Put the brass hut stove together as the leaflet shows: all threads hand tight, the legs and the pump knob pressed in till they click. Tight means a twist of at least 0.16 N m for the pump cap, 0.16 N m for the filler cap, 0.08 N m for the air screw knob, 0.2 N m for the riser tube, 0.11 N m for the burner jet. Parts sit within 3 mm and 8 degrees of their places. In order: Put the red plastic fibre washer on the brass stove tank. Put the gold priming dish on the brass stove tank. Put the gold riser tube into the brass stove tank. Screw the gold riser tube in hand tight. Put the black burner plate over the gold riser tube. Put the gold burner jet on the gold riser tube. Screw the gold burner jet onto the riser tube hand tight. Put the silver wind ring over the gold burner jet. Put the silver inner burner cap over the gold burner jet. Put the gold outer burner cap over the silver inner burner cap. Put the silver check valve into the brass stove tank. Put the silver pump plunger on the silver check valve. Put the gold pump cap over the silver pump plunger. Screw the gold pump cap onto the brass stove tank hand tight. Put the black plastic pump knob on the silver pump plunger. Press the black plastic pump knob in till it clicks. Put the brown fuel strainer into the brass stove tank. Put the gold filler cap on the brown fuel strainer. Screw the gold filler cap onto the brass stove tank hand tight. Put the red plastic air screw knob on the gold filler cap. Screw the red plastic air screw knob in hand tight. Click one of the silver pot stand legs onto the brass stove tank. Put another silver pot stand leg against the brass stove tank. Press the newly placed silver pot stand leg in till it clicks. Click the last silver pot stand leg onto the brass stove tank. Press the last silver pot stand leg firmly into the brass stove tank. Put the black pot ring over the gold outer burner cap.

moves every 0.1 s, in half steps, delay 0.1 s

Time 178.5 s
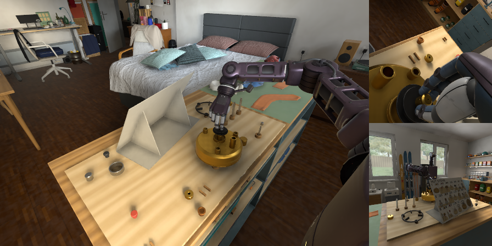C535 R534601390500600500451500413011t513526605i520550606m505550606r492534556l482533550e601551382

Rt501513496i499494498r500500497
R499498496500506500500i499493498l501500498
R500498497500526500500t501509497i499494498m499497499r500500498l500500498
R500498497500552500500i499495498r500500498l500500498
R500498497503582500500r500500498l500500498
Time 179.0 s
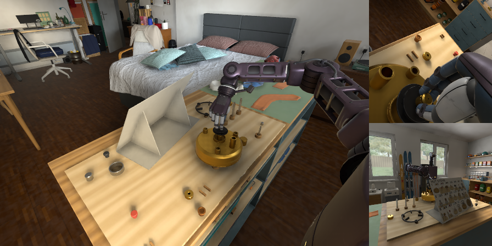C535 R535602390500600500444500417009t512528604i520550605m505549604r492534552l483533547e603551382

R500498497501602501500r500500498l500500498e579494480
R500498497500604503500
R500498497499598501500t503511497i499493498m500497499r500500498l500501498
R500498497499594501500t503512496i498492498m500496499
R499498496500590500500r499501498
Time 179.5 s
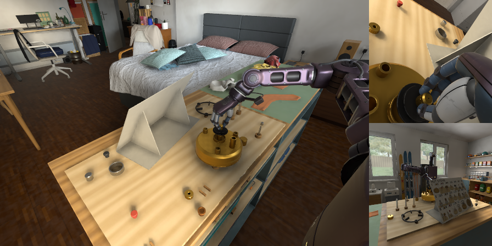C535 R535602390500600501402501479008t511529604i520550605m505549604r492533550l482533545e620550378

R499498496500592500500t504513496i498491497m500495498l500501499
R497500497500596500500
R497500497500600500500
R497498497500596500500r500501499e446476514
R497498497500586500500
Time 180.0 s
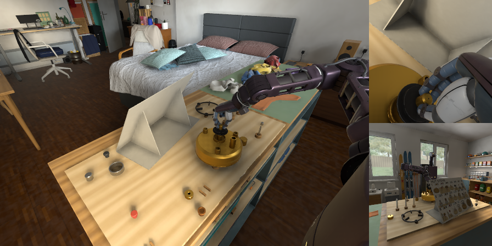C535 R535602390500600500425500567008t511529604i520549605m505549604r491534548l482535543e619548378

R499498499501556499500
R497498500501524499500
R499498499501506499500
R499498499
Rt505512496i498493497m500497499r500501500l500501500
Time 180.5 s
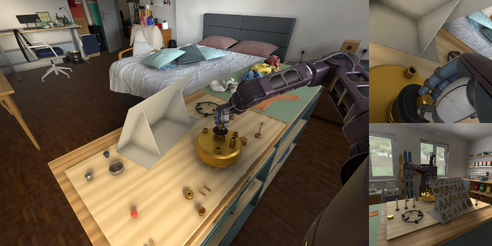C535 R535602390499600500459499591008t511528604i520549605m505549604r491535547l482535543e611545380

Rt504508498i499495499m500499500
Rt502503499i500498499l501500500
Rt500499500i501500500m500500499r500499500l500499500
Rt500498500i500502500m500502500
Rt500496500i500505500m500505500
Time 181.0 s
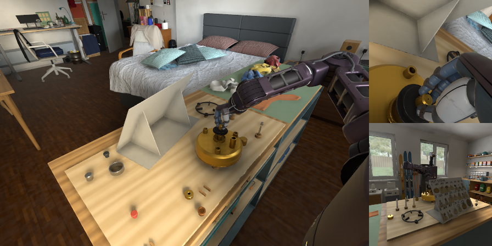C535 R535602390499600500459499591009t511527604i520550605m505549605r492536547l482535543e611545380

Rt501495500i499506500m500507500r500500502l501499503
Rr500499503
Rt501498500r500499506l501498503
Rt501500500i500501500m501501501l500499504
R500500497500482500500
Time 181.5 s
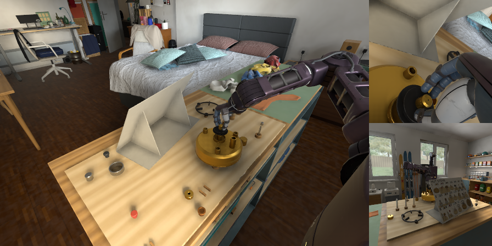C535 R535602390500600500459500591022t512522604i520556605m505557605r492534551l482533546e610545380

R500500497500456500500r500500502
R501500499499428499500r500500502l500500501
R501498499499408499500l500500501e556514483
R499498499500404500500
R499498499501406501500
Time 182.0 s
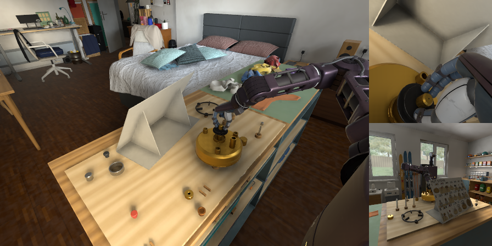C535 R535602390501600499422501563022t512522604i520556605m506557606r492533555l482532549e620548377

R499498499501408501500
R499500499499408501500
R499500499499408501500
R499500499500402500500
R497498497500394500500
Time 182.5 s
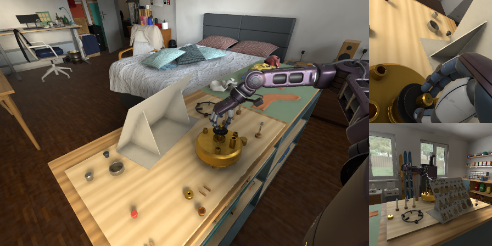C535 R535602390501600500402500482022t512522604i520556605m506557606r492534555l482533550e620550378

R497498497500394500500
R497500497500404500500e421502517
R499500496500432500500
R499498496500468500500
hold
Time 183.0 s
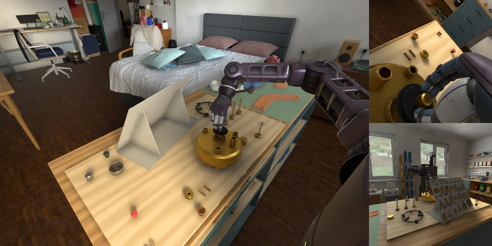C535 R534602390500600500448500415022t512522604i520556605m506557606r492534555l482533550e603552382

R503498497
hold
Rt500505500i500495500m500494500
hold
Ri500494500m500494500
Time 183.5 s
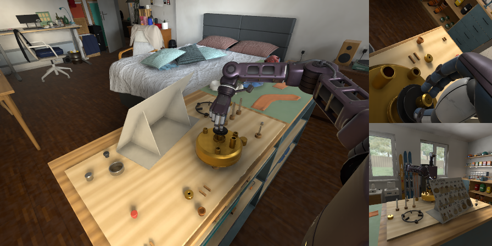C535 R535602390500600500451500413020t513523604i520556605m506556606r492534555l482533550e602552382

Rt500504500i500494500m500495500
Rt500504500
Rt500503499i500498499m500497498
Rt501508497i499497498m499495497r500500499l501501499
Rt501514495i498494497m499493496r500500497l501500498
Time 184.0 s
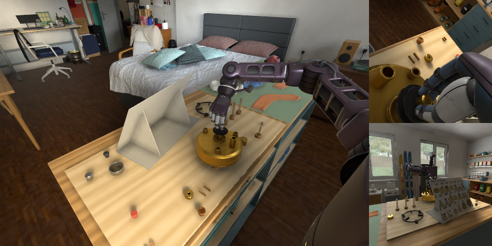C535 R535602390500600500451500413010t513527605i520549606m506550606r492534555l482533550e602552383

R500500497500512500500t501514495l501500498
R500498497500534500500i499493498m500493497l500500498
R500498497501564499500r500500498l500500498
R501498499501592499500r500500498e578490481
R501498499501606501500t502513496r500500498l501501498
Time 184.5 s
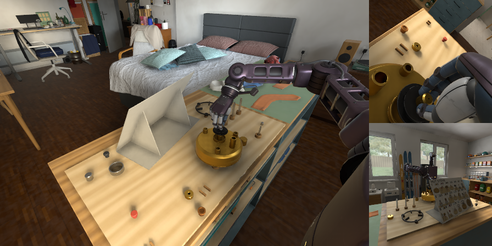C535 R535602390501600500431501428008t512528604i520549605m505549605r492533552l482533547e608552382

R500498497500604503500
R500498497500600503500i498493497r500500498l500500498
R500498497500594500500
R500498497500592500500
R500498497500596500500r500501499l500501499
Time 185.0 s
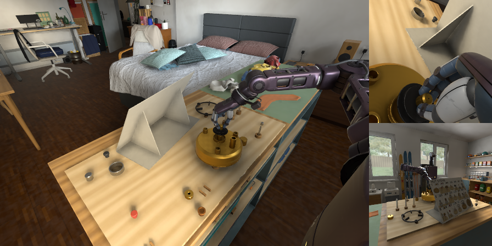C535 R535602390501600500401501511008t512529604i520549605m505549605r492533549l482533544e622550377

R499498499500598500500
R499498499501598501500
R499498499501592501500
R499498499501572501500t503513496r499501499l500501499e446478512
R499498499500538500500
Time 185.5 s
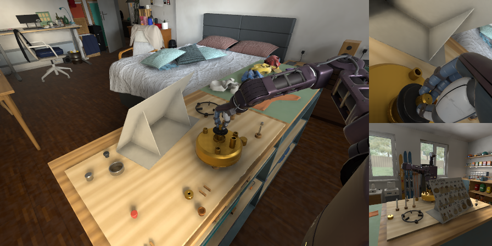C535 R535602390500600500450500587008t512529604i520549605m505549605r492534548l482534543e615547379

hold
hold
R499498499500500500500t502512496i499494498m499495498r500501500
Rt501505498i499497499m500498499
Rt500499500i500501500m500501500r500499500
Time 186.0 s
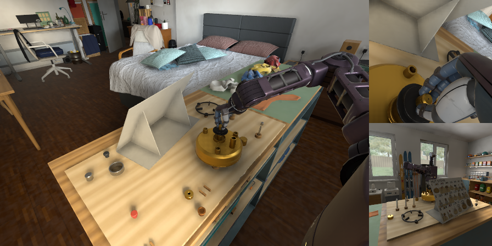C535 R535602390500600500459500591008t512528604i520549605m505548605r491535547l482535542e610545380

Rt500497500i500503500m501503500r500499500
Rt500496500i500505500m500505500
Rt500495500i500506500m500508500r500500503l500498502
Rm500506500r500499503l500498504
Rt501499500m500503500r500499506
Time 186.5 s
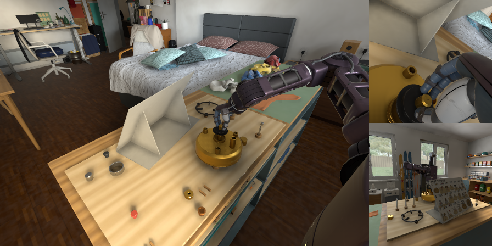C535 R535602390500600500459500591020t512523604i520555605m505555605r491534549l482534544e610545380

R500500497500498500500
R500500497500482500500l501500504
R500498497500458500500r500500502
R500498497500428500500
R501500499499404499500r500500501l500500501
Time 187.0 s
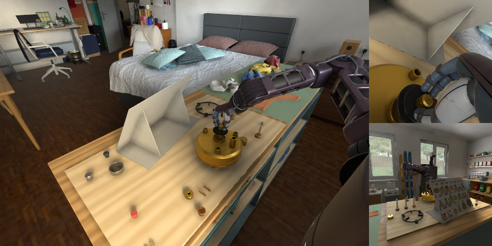C535 R535602390500600500446500584022t513522604i520556605m505557605r492533554l482533549e614546379

R501500499500398500500
R499498499500402503500e523506491
R497498500500406503500
R497496500500408500500
R499500499500406500500
